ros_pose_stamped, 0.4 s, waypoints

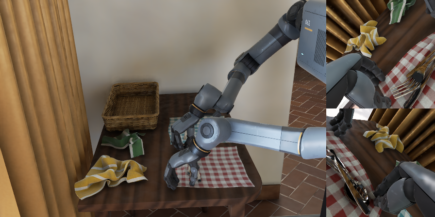R 567 -6 17, 1 0 -100, 97 25 1, 0, tips 16 39 124, 24 51 125, 6 51 125, -13 47 121. L 583 200 18, -6 1 -100, -96 27 6, 34, tips 16 -21 124, 26 -71 125, 6 -72 124, -15 -72 121. Base. Camera 647 1064 648, -1 -92 -40, -100 3 -4
right_pose: {position: {x: 0.5665, y: -0.0058, z: 0.0165}, orientation: {x: 0.612, y: 0.791, z: 0.003, w: 0.002}}
right_gripper: {position: 0.0000}
right_thumb: {thumb_x: 0.0161, thumb_y: 0.0386, thumb_z: 0.1236}
right_index: {index_x: 0.0238, index_y: 0.0514, index_z: 0.1251}
right_middle: {middle_x: 0.0056, middle_y: 0.0514, middle_z: 0.1246}
right_ring: {ring_x: -0.0126, ring_y: 0.0474, ring_z: 0.1207}
left_pose: {position: {x: 0.5825, y: 0.1996, z: 0.0177}, orientation: {x: 0.604, y: -0.797, z: -0.021, w: 0.020}}
left_gripper: {position: 0.0342}
left_thumb: {thumb_x: 0.0162, thumb_y: -0.0209, thumb_z: 0.1241}
left_index: {index_x: 0.0257, index_y: -0.0711, index_z: 0.1247}
left_middle: {middle_x: 0.0056, middle_y: -0.0721, middle_z: 0.1244}
left_ring: {ring_x: -0.0148, ring_y: -0.0723, ring_z: 0.1210}
base: {forward: 0.0000, left: 0.0000, turn_left: 0.000}

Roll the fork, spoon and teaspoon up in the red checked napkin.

right_pose: {position: {x: 0.5671, y: -0.0070, z: 0.0127}, orientation: {x: 0.613, y: 0.790, z: 0.001, w: 0.002}}
right_gripper: {position: 0.0001}
right_thumb: {thumb_x: 0.0195, thumb_y: 0.0592, thumb_z: 0.1158}
right_index: {index_x: 0.0229, index_y: 0.0384, index_z: 0.1199}
right_middle: {middle_x: 0.0056, middle_y: 0.0458, middle_z: 0.1217}
right_ring: {ring_x: -0.0121, ring_y: 0.0476, ring_z: 0.1204}
left_pose: {position: {x: 0.5801, y: 0.1999, z: 0.0123}, orientation: {x: 0.604, y: -0.796, z: -0.023, w: 0.021}}
left_gripper: {position: 0.0234}
left_thumb: {thumb_x: 0.0172, thumb_y: -0.0279, thumb_z: 0.1231}
left_index: {index_x: 0.0257, index_y: -0.0659, index_z: 0.1246}
left_middle: {middle_x: 0.0056, middle_y: -0.0679, middle_z: 0.1243}
left_ring: {ring_x: -0.0148, ring_y: -0.0673, ring_z: 0.1210}
